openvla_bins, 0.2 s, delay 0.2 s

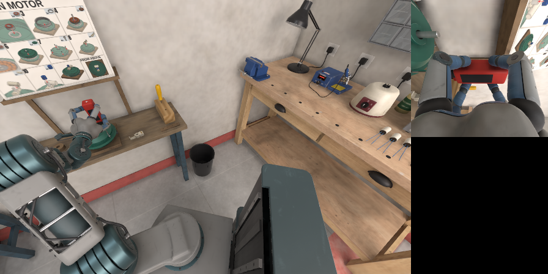R -521 -111 741, -25 -69 68, 68 -62 -39, 57, tips 0 -38 156, 39 0 157, 0 39 157, -40 0 157. Base. Head -78 48. Camera 701, 0 -67 -74

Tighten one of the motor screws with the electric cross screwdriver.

127 126 125 128 128 128 68 128 128 128 128 128 128 128 128 128 128 128 128 128 128 128 128 128
